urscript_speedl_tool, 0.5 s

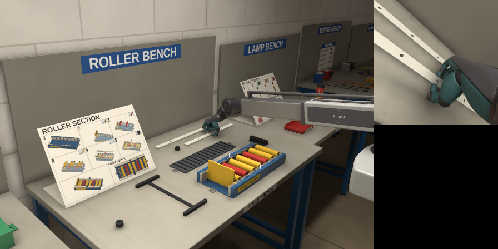R 139 707 1702, 0 100 0, -73 0 69, 5, tips 18 30 104, 18 66 105, 7 33 78, -8 29 71, -16 30 61. Base. Camera 704, 0 35 94, 100 -1 0

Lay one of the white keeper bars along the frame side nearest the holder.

speedl(in_tool([0.005, -0.008, -0.080, 0.00, 0.00, 0.00]), a=5)
rq_move(255)
set_thumb([0.000, 0.000, 0.000])
set_index([0.000, 0.000, 0.000])
set_middle([0.000, -0.001, -0.010])
set_ring([0.001, -0.001, -0.009])
set_little([-0.001, 0.002, -0.003])
set_base([0.000, 0.000, 0.000])
